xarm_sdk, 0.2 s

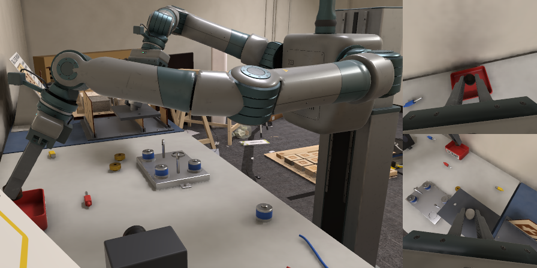R 643 -124 153, 43 26 -87, 51 -86 0, 29. L 951 206 73, 54 -2 -84, -4 -100 -1, 31. Base. Camera 842 933 371, -35 -89 -29, -93 37 -1
right.set_servo_cartesian([643.4, -123.8, 152.7, -179.7, -30.1, 30.5])
right.set_gripper_position(193)
left.set_servo_cartesian([950.6, 206.4, 73.3, -179.5, -32.4, -2.6])
left.set_gripper_position(203)
base.move(0.0, 0.0, 0.0)

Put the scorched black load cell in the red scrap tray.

right.set_servo_cartesian([643.1, -124.1, 154.0, -179.7, -30.2, 30.5])
right.set_gripper_position(1)
left.set_servo_cartesian([949.6, 207.1, 64.1, -179.5, -32.4, -2.6])
left.set_gripper_position(0)
